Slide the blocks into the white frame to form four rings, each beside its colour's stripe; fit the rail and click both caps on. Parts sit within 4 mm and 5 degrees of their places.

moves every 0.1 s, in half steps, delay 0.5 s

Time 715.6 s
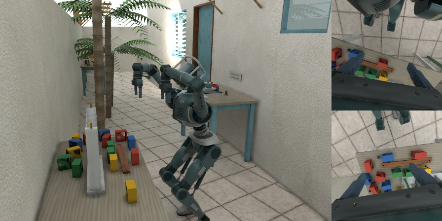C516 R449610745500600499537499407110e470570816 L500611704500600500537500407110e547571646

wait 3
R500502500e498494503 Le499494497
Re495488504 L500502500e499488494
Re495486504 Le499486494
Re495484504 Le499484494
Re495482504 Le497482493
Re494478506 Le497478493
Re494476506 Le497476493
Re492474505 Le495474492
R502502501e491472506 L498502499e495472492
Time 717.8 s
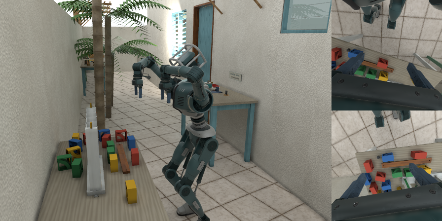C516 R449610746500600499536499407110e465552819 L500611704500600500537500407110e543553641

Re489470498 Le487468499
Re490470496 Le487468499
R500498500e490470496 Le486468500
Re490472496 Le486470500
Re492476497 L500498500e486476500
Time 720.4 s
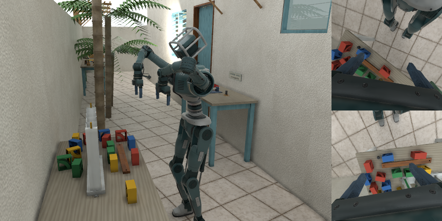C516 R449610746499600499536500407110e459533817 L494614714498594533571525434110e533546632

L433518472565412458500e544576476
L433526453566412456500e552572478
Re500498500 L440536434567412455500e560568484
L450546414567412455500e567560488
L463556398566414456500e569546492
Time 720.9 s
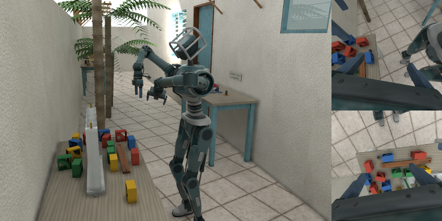C516 R449610746499600499536500407110e459533817 L480617720479567571598517512110e539567623

L479564385562418461500e569540499
L496570376560420465500e571528500
L514572374557424470500e566518504
L530570374551428476500e565510506
L544566379545434481500e560502507
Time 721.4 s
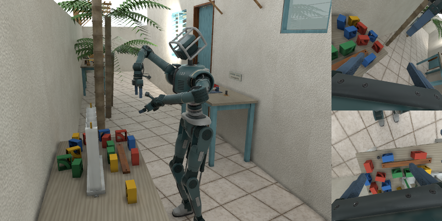C516 R449610746499600499536500407110e459533817 L464627702439538569550451571110e556584619

L553560387539440487500
L559550400534446491500
L558540412528452494500
L555532424521460497500
L550524439517468499500
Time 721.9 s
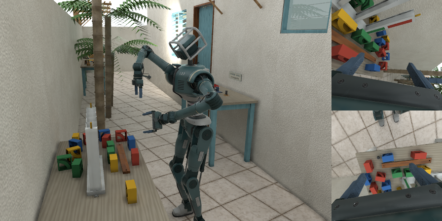C516 R449610746499600499536500407110e459533817 L466644672412532535488413548110e571589620

L542516453514476500500
L531510465510484499500
L517506480504490500500
L507504493
hold
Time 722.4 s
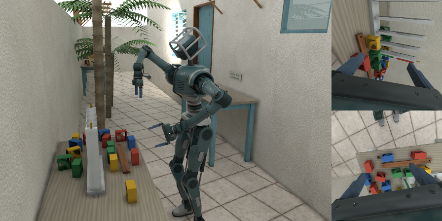C516 R449610746499600499536500407110e459533817 L483658644406534498466406506110e584586622

hold
L500500500500500500460
L500498500500500500460
L500498500500500500460
L498500499500500500460
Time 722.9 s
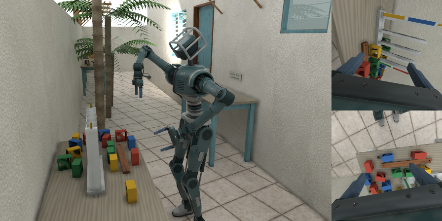C516 R449610746499600499536500407110e459533817 L489660637407534489466406496110e586584623

L498500499500500500460
L499500502500500500460
L500500500500500500460
L500500500500500500460
L500500500500500500460
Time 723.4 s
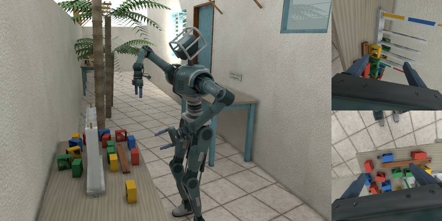C516 R449610746499600499536500407110e459533817 L489660637407534489466406496078e586584623

L500500500500500500460
L500500500500500500467
hold
hold
hold
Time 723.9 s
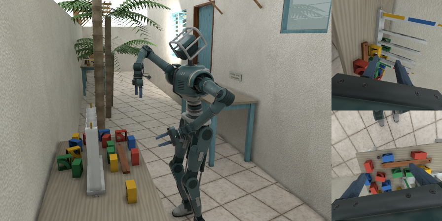C516 R449610746499600499536500407110e459533817 L489660637407534489466406496033e586584623

hold
hold
B502501502
B511503508
B524506518
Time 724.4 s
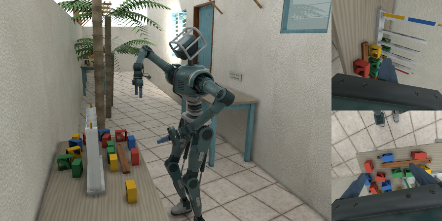C516 R449610746499600499536500407110e459533817 L489660637407534489466406496000e586584623

B538509529
B548513537
B555515542
B557516543
B555515542
B549513538
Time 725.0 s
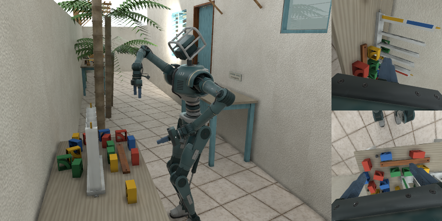C516 R444610738499600499540499408110e448533806 L488659631407534485467406495000e585584619

B539510531
R503498502 B527507522
B514504511
hold
hold
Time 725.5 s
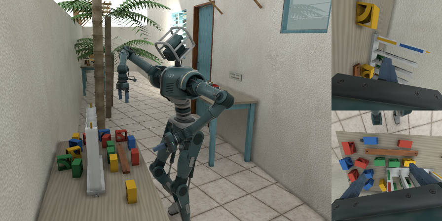C516 R425610704500600499553500415110e422533776 L484660605410534472467406490000e582584608

hold
hold
hold
hold
hold
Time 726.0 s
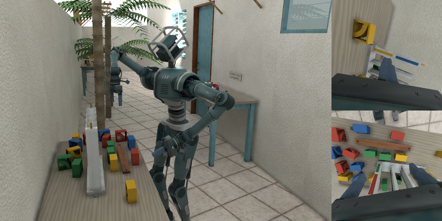C516 R418610687500600499559500419110e410533759 L484660592412534466468406488000e582584602

hold
Re483524504
Re469546508
Re469552508
R500500500e472552506
Re475554503
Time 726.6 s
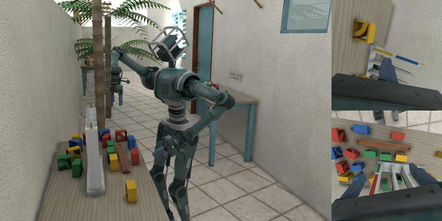C516 R419610687500600499558500419110e410533759 L484660592412534466468406488000e582584603

Re476554501
Re484538499
hold
hold
R494524510500506500460
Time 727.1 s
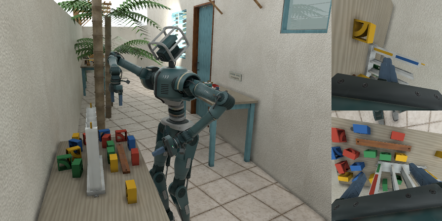C516 R419610687500600499559500419110e402546760 L484660592412534466468406488000e582585603

R487550520500516500460
R480566528500536500460
R478572531500556500466
R481572530500564500500
R482570529500566500500e496524526
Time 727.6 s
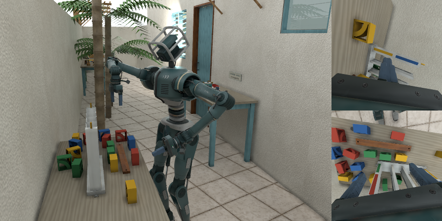C516 R418611687500600499558500419110e400552761 L484660592412534466468406488000e581584603

R482568529500566500500e497522524
R481568530500566500500e497528524
R481568530500566500500e498526518
R482568529500566500500
R482568529500566500500
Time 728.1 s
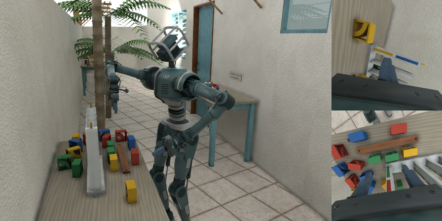C516 R413629695500600500517500401066e398560768 L484660592412534466468406488000e582584603

R481568530500566500500
R479568529500566500500
R479570529500566500500
R479572529500564500500
R481572530500556500500e501530510
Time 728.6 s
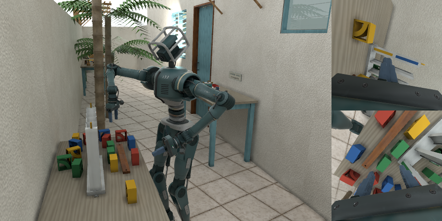C516 R407649703500600500455500411064e397568774 L484660592412534466468406488000e582584603

R483562527500536500500
R487546520499518502500
R494524510e503520507
R498508503
hold
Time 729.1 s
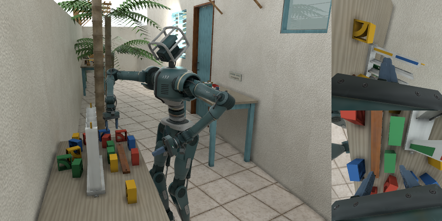C516 R401669712500600500411500454064e397578777 L484660592412534466468406488000e582584603

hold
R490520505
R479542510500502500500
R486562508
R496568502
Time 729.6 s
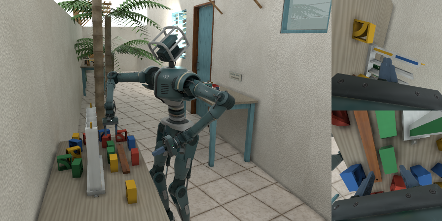C516 R399677715500600499406499466064e397582779 L484660592412534466468406488000e581584602

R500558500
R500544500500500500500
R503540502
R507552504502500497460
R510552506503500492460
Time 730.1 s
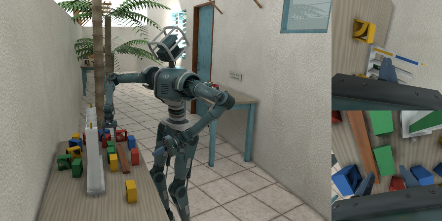C516 R396688717500600500406500466064e397588776 L484660592412534466468406488000e581584602

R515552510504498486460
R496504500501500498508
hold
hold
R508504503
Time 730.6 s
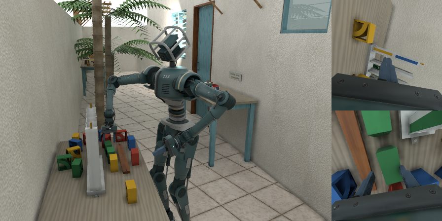C516 R394692716493600498406493467055e397590774 L485659593412533466469406488000e581584602

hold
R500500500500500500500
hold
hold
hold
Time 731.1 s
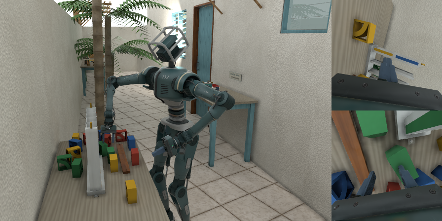C516 R393693715492600497406492468059e397590775 L484660592412534466468406488000e582584603

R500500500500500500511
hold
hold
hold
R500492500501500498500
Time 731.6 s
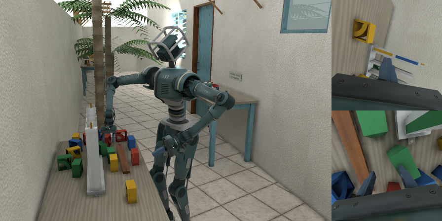C516 R393693715492600497406492468059e397590775 L484659592412534466468406488000e582584603

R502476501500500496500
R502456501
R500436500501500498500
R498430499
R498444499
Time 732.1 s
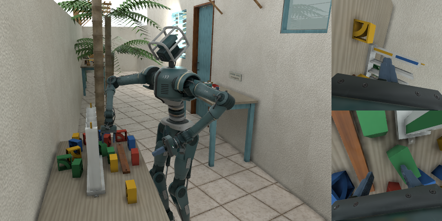C516 R393692715492600498406492468070e397590775 L484659592412534466468406488000e582584603

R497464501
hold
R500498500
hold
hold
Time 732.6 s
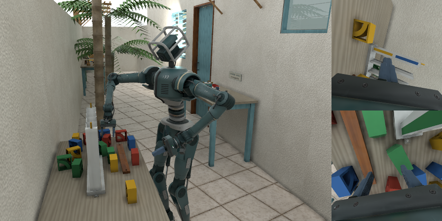C516 R393678716494600498406494468070e398582781 L484660592412534466468406488000e581584603

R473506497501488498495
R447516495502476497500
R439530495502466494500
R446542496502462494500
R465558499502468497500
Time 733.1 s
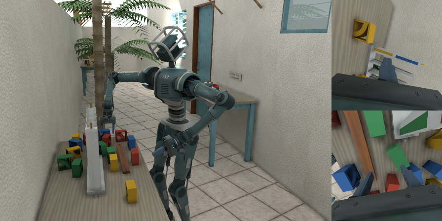C516 R393674716494600498406494468070e398582781 L484660592412534466468406488000e581584603

R487570499501478498500e496530462
R498564499501490498500e499528468
R500548500
R502540501
R500534500499500502460
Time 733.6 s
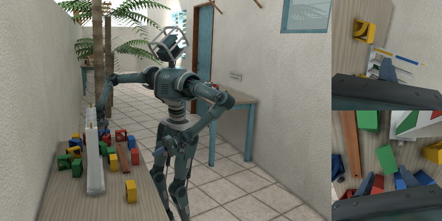C516 R379684714499600499419499442065e397587774 L484660592412534466468406488000e581584603

R498520499500498500460
R500506500500500500460
R500500500500500500460
R500500500500500500460
R500500500500500500490
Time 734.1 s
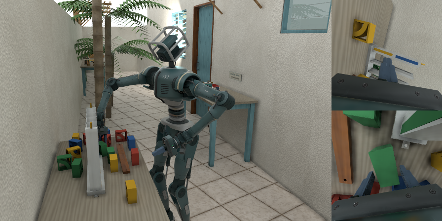C516 R379698714500600500421500438064e397594768 L484660592412534466468406488000e582584603

R500500500500500500490
R500500500500500500490
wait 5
R500474500
R500444500
R497408498
R501382498
R503368495
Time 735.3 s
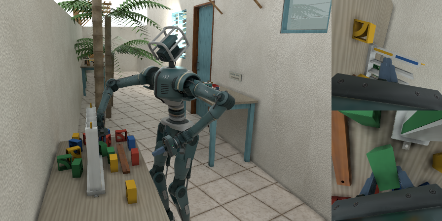C516 R379699714500600500422500438048e397594768 L484660592412534466468406488000e582584603

R511368490500502500500e506438532 Le501500498
R521370482500504500500e506440520
R530374474500508500500e505448510
R539376468500510500500e505450503
R541378465500510500500
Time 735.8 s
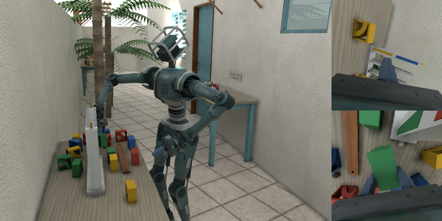C516 R379674714500600500422500438048e397582777 L484659592412534466468406488000e582584603

R544382464500510500500
R545380462500510500500
R546382461500510500500
R548382462498510499500e509442468
R548382462498510499500e511440467
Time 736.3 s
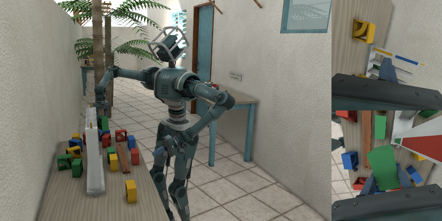C516 R388640708500600500417500444048e398567780 L484660592412534466468406488000e582585603

R545384462500510500500e515442462
R545396462500508500500e516448460
R541412465499506502500e516454463
R532448473e511470471
R522484483e505488482
